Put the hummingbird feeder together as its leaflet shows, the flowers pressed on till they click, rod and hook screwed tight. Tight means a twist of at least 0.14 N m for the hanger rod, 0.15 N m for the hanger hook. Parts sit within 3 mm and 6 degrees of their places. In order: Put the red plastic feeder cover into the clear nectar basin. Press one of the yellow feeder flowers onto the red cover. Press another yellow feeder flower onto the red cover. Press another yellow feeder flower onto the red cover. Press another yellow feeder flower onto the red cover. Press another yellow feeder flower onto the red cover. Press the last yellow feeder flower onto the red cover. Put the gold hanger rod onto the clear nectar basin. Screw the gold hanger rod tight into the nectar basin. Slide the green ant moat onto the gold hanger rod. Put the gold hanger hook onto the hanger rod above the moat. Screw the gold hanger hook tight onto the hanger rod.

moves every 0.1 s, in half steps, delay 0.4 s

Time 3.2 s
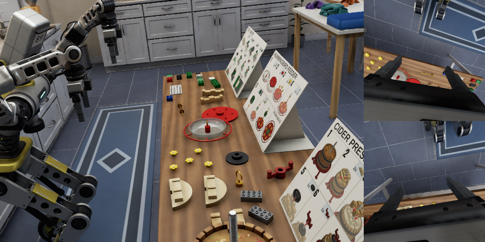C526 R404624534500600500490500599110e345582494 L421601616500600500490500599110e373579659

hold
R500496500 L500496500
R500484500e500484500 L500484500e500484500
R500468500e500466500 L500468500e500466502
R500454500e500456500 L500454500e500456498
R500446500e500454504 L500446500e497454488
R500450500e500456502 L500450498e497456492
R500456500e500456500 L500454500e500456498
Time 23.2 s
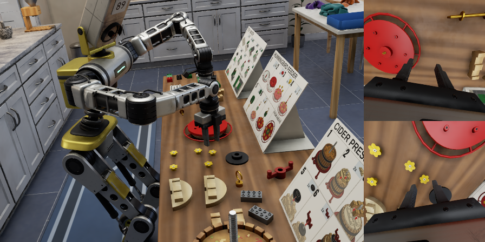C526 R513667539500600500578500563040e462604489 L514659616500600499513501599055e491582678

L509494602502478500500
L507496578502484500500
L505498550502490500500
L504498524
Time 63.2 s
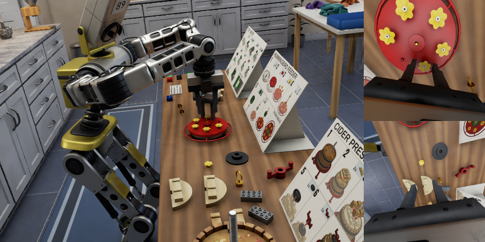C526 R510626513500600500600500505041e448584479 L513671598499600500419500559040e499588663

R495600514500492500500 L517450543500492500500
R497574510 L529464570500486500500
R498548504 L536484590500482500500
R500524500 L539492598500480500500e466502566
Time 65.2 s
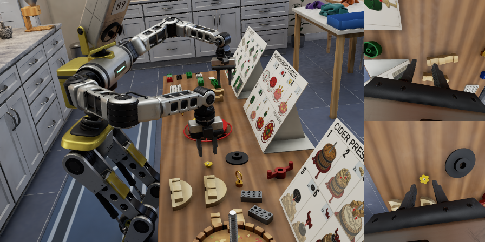C526 R508667520500600500599500516041e451600478 L537657658500600500402500520040e478590697

R500548500
R500556500
R500546500
R500528500
hold
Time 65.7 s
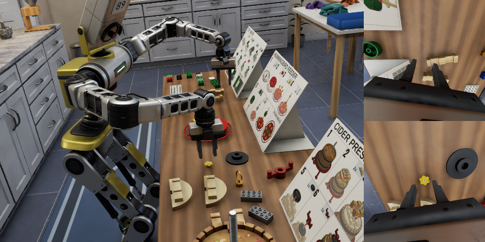C526 R508670520500600500599500516041e451602478 L537657658500600500402500520040e478590697

hold
R500500500
R500500500500500500460
hold
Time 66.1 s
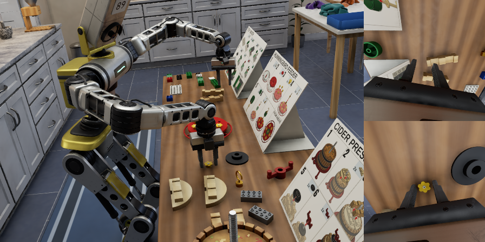C526 R508680520500600500599500516041e452606479 L537657658500600500402500520040e478590697

hold
hold
hold
hold
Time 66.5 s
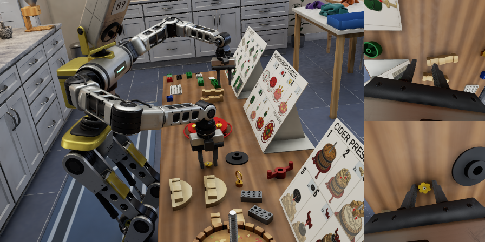C526 R508680520500600500599500516028e452606479 L537657658500600500402500520040e478590697

R500484500
R500464500e498476496
R500434504 Le500494498
R503416516500498500500
R511428549500494500500
R518456583500492500500
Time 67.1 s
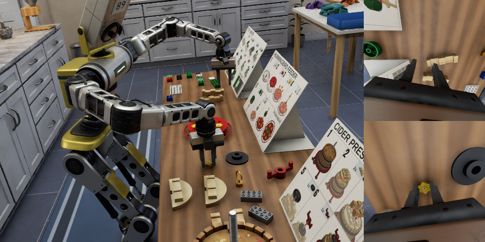C526 R508678520500600500599500516028e452606479 L537657658500600500402500520040e478590697

R523480603500490500500
R525494609500488500500
R525500611500488500500
R525500611500488500500
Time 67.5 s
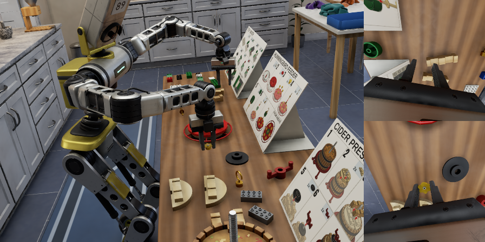C526 R509663527500600500598500518028e453599480 L537657658500600500402500520040e478589697

R525500609500488500500
R525500609502488500500
R525500611502488498500
R525502609500488498500
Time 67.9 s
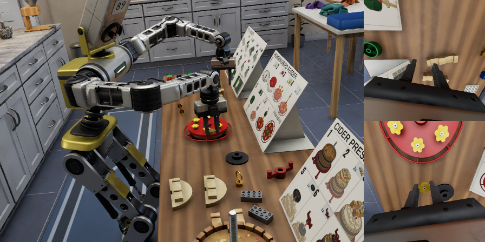C526 R514661547500600500597500526028e466598495 L537657658500600500402500520040e478589697

R523506603500490500500
R520514591500490500500
R514524555
R505530520
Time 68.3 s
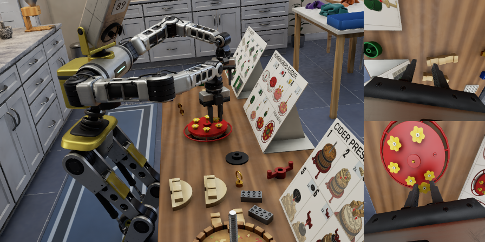C526 R520661571499600500594501534028e475599515 L537657658500600500402500520040e478589697

R502522500502500498500
hold
hold
hold
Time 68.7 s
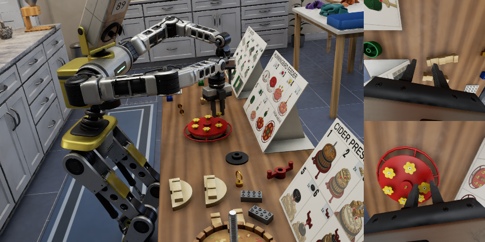C526 R524665590499600499592501540028e478602534 L537657658500600500402500520040e478589697

hold
R502506498
R504512498
R502516500
R500514500
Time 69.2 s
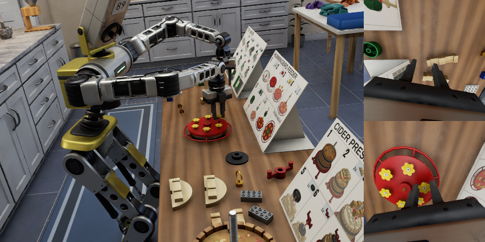C526 R524667589500600500592500540028e478604534 L537657658500600500402500520040e478589697

R500512500
R502512500
R502512500
R500510500
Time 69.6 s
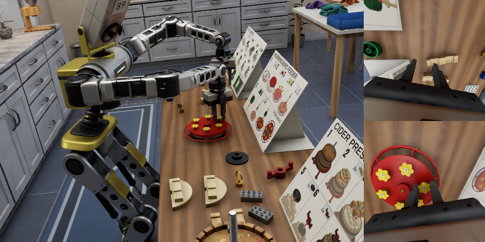C526 R524669589500600500592500540028e478605534 L537657658500600500402500520040e478589697

R500510498
hold
R500504498
R500498500
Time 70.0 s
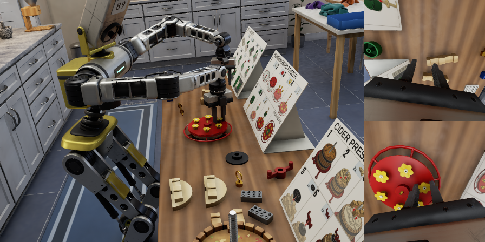C526 R524671589500600500592500540028e478606535 L537657658500600500402500520040e478589697

R500496500
hold
hold
hold
hold
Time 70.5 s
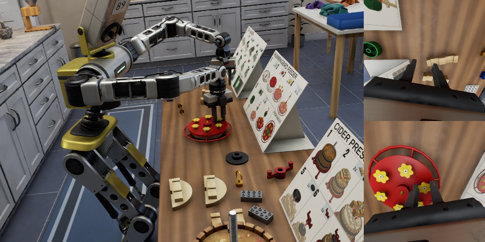C526 R524671589500600500592500540028e478606535 L537657658500600500402500520040e478589697

R500502498 L490500499500510504484
R500504498500500500515 L482502495501522508500
R500504500500500500513 L476502494499530512500
L473502492499534514500
L470502494501536514500
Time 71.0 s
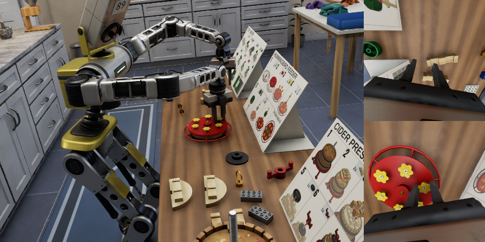C526 R524671589500600500592500540028e478606534 L537657658500600500402500520040e478589697

R500498500 L470502494501536514500
R500486500 L472502494501536514500
R500472498 L472502494501536514500
R500458494500508504500 L472502494501536514500
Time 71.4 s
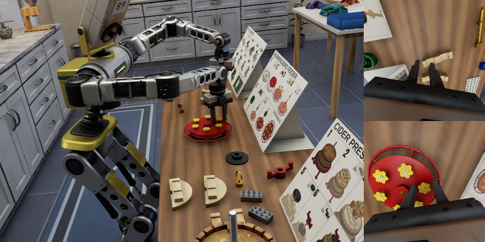C526 R524671589500600500592500540041e478606534 L532657656492600501408493539024e479589697

R499452488502516506500 L472502494501536514500e506496494
R499466480503526508500 L472502494501536514500e505490492
R498484474505532510500 L472500494499536514500
R498496472505534512500 L472500496499536514500
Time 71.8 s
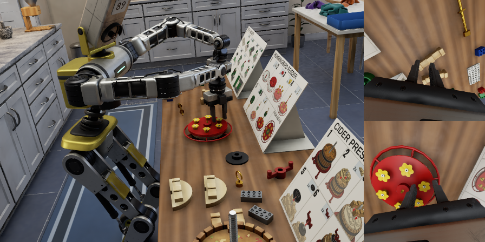C526 R524668589500600500592500540041e478605534 L526658655483598505423484562024e480590696

R498500472505534512475 L472502496501536514500
R498500472505534512500 L472502496501536514500
R498500472505534512500 L474502494501534514500
R500498472503536512500 L474500496501536514500
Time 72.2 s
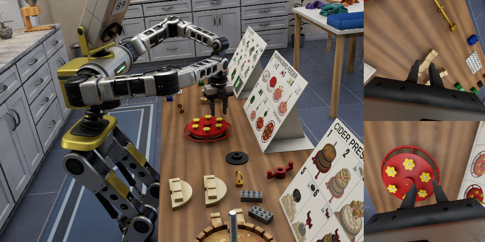C526 R524661585495600503597504524041e478601531 L520658654475596511444477580024e481588694

R500498474503534512500e496498476 L474500496501536514500
R498500474505534512500e496500472 L472502496501536514500
R498500472505534512500e496502472 L474502496501536514500
R498500472505534512500 L474502496501536514500
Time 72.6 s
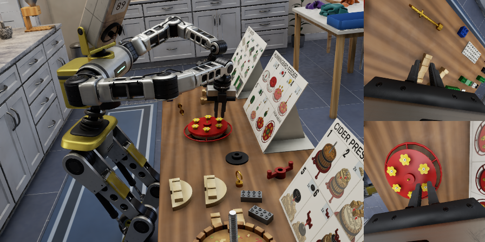C526 R523661579488599509599513499016e478603525 L514658653469593519470472591024e482589693

R500498474505534512500 L474500496501534514500
R500500474505534512500 L474500496501534514500
R500498474503536512500 L476500496499536514500
R500498474503534512500 L476502496499536514500
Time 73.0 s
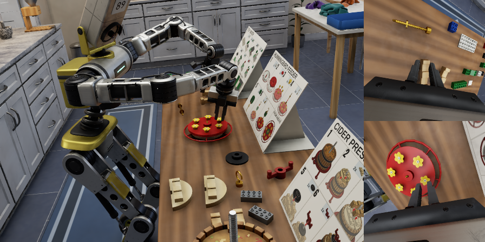C526 R523661573482597516594522474016e477603520 L508658652466590528499470595024e484589691

R500498474505534512500 L474502496501536514500e507494489
R500498472505534510500 L474502496501536514500e509492485
R500498474505534510500 L476500496501536514500
R502498476505534512500 L478500495501536514500
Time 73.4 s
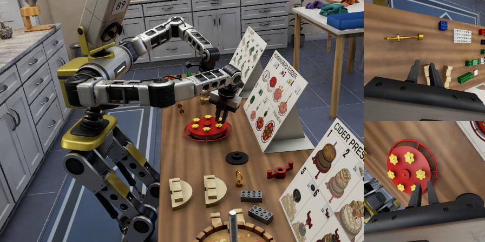C526 R523661568479595523584529454016e475604514 L503658651466587536523470593024e485589689

R502500474505534512500 L478500495501536514500
R500500472505534512500 L476500494501536514500
R500502476505534512500 L476502494499534514500
R501522484503526508500 L478502495499534512500
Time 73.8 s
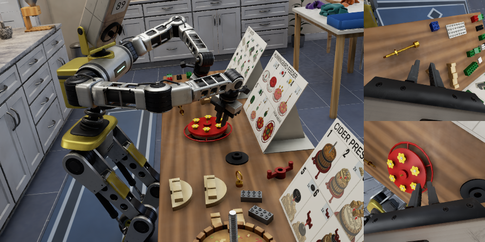C526 R523660562479592532565538434016e473605508 L497659650469583547553475581024e487588686

R500540494500516504500 L478502495501536512500
R496542504500506502500 L476502496501536514500
R495530508 L476502494501536514500e511496481
R497518508 L478500493501536514500e511494479
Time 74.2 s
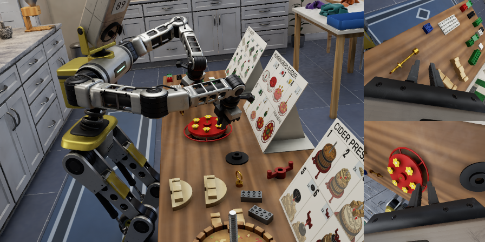C526 R524660556480589541542546422016e470607502 L492659649474580555575481563024e489588684

R498508504 L478502493501536514500e511498479
R500502500 L478506495501534514500e511504481
L480512495501532512500e511506483
L488522497501520508500e511512483
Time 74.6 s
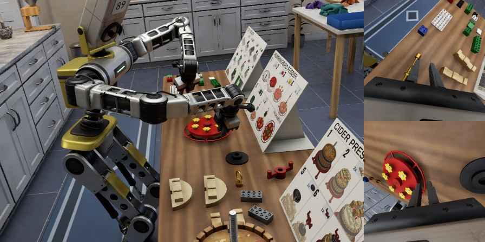C526 R523668557481588543535547419016e469611501 L487659648482577561591489541024e491588681

L496530498500508504500
L500522500
hold
hold
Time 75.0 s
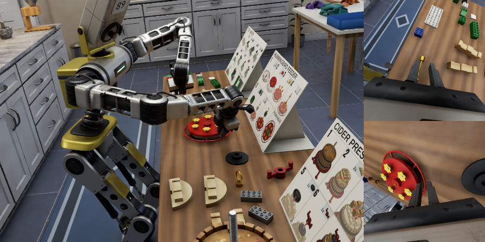C526 R523669557481588543536547419016e469611501 L483661647491576565599498516024e494588676

hold
R496512506 L500514500
R493522513 L500532500
R491530517 L500552500500498500500
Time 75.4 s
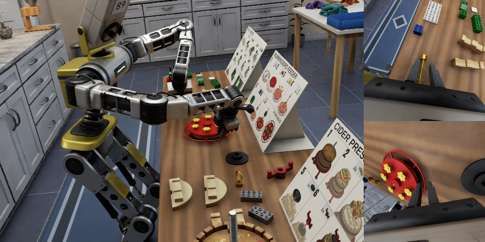C526 R523669557481588543536547419016e469611501 L482665647492575565599500512024e495591675

R493532515 L500560500
R495528514 L498548502
R495522512 L500528500498500500476
R496514506 L500512500
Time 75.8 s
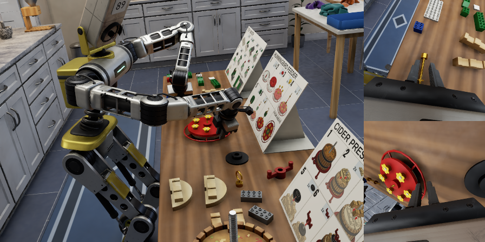C526 R522672559481588543536547419016e469612501 L482669647492575565599500513024e496593674

R498506502
R500502500500502500500
R500502500500502500485
hold
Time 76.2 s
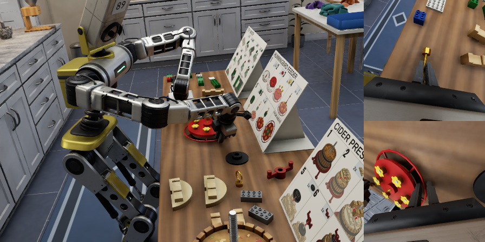C526 R521677561481588543536547419016e469615503 L482678647491575565599500514007e497599672

hold
hold
hold
hold
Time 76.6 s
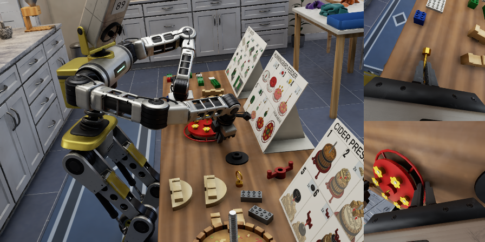C526 R520678561482588543535547419007e469616502 L482678647491575565599500514006e497599672

R500500500500498500515
R500500500500498500510
hold
hold
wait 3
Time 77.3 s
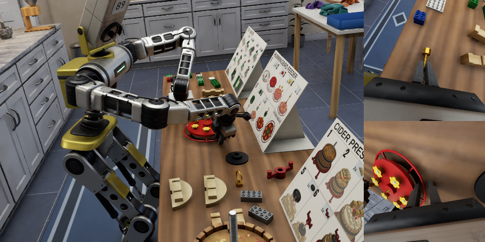C526 R520678561481588543535547419021e469616503 L482678647491575565599500514006e497599672

hold
R502492498
R505480490
R509462481
R511444477
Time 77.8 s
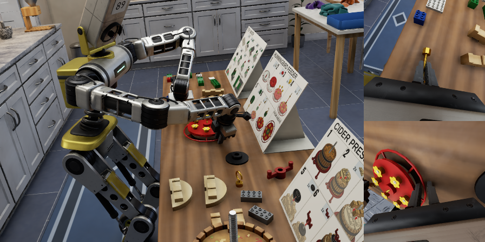C526 R520678561481588543536547419017e469616503 L482678647491575565599500514006e497599672

R506434468496502498500
R497434450490506497500
R485450429480512495500
R478472407472516494500
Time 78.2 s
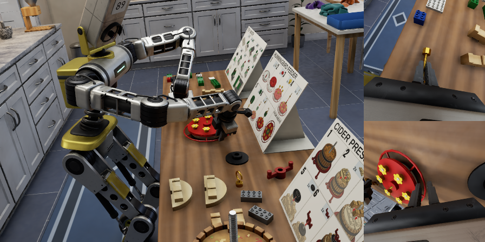C526 R522672559481588543535547419017e469614502 L482678647491575565599500514006e497599672

R473488394469518492500
R470492388467518490500e446462439
R471492390467516492500e449464449
R473490396467516492500
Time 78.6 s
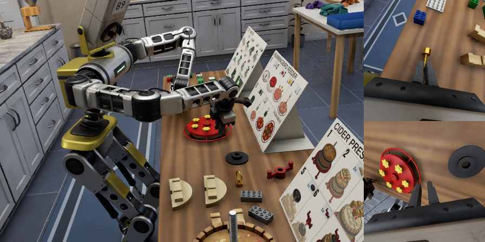C526 R520660546487593534532537412017e466605494 L482678647491575565599500514006e497599672

R478492411474514494500
R484496437482510495500
R492498464488506499500
hold
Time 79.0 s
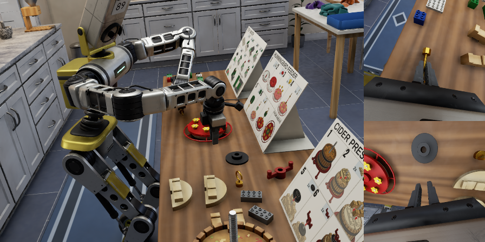C526 R514658523496599512521513403017e455597481 L482678647491575565599500514006e497599672

R500500498
R500500500500500500500
hold
hold
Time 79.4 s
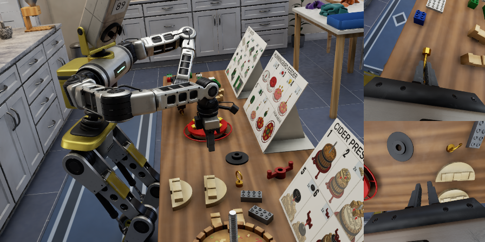C526 R511657511500600500515500401017e448595476 L482678647491575565599500514006e497599672

R505502516506498502500 L500490500
R513504537512494503500 L500470500
R520506567520488505500 L502436498498500498500
R526506590527484508500 L503416492496498498500e483444521
R529508604531482510500 L510424475486494495500e481448521
R529508608533482510500 L517448459473492490500e480464525
